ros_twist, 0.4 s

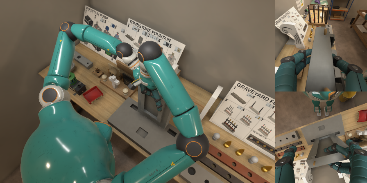R 367 -13 431, 0 -3 -100, -4 100 -3, 126, tips 0 -75 146, 12 74 147, -12 73 146. L 448 19 355, 23 -76 -61, -95 -31 2, 40, tips 0 29 146, 12 -28 146, -12 -28 146. Base. Camera 107 -317 1063, 31 45 -83, 82 -57 0

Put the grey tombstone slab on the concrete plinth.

right_twist: {linear: {x: 0.000, y: 0.000, z: 0.000}, angular: {x: 0.00, y: 0.00, z: 0.00}}
right_gripper: {position: 0.126}
right_thumb: {thumb_x: 0.000, thumb_y: 0.000, thumb_z: 0.000}
right_index: {index_x: 0.000, index_y: 0.000, index_z: 0.000}
right_middle: {middle_x: 0.000, middle_y: 0.000, middle_z: 0.000}
left_twist: {linear: {x: -0.001, y: 0.001, z: -0.059}, angular: {x: 0.00, y: 0.00, z: 0.00}}
left_gripper: {position: 0.025}
left_thumb: {thumb_x: 0.000, thumb_y: 0.000, thumb_z: 0.000}
left_index: {index_x: 0.000, index_y: 0.000, index_z: 0.000}
left_middle: {middle_x: 0.000, middle_y: 0.000, middle_z: 0.000}
cmd_vel: {linear: {x: 0.000, y: 0.000}, angular: {z: 0.000}}
